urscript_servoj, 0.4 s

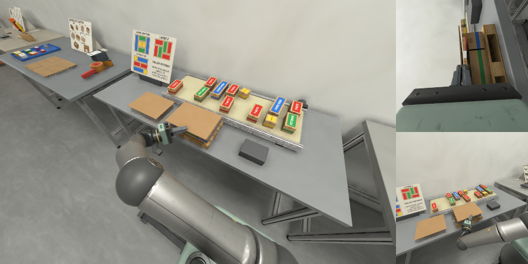R joints -96 59 -29 79 -52 96 41, 334 459 51, 76 -65 0, 0 0 -100, 2. Torso joints 356. Base. Camera -2 189 550, 55 32 -78, 50 -86 0
servoj([-1.6701, 1.0341, -0.4987, 1.3832, -0.9065, 1.6797, 0.7081])
rq_move(250)
set_torso([0.356])
set_base([0.000, 0.000, 0.0000])

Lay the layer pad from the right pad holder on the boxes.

servoj([-1.6666, 1.0507, -0.4954, 1.3743, -0.9050, 1.6760, 0.7162])
rq_move(255)
